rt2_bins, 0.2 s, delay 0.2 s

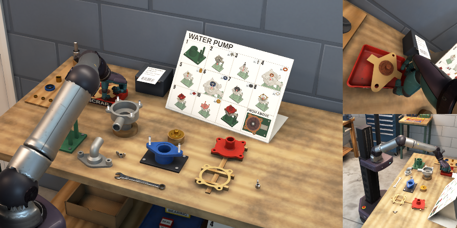R 715 273 27, 0 0 -100, 100 -7 0, 19, tips 17 23 106, 17 71 108, 6 43 74, -10 41 66, -21 39 59. Base. Camera -594 -1039 1187, 65 51 -56, 63 -78 2

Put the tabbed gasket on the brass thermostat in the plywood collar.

0 128 128 128 128 128 128 223 129 132 128 129 124 128 128 128 128 128 128 128 128 128 128 128 128 128
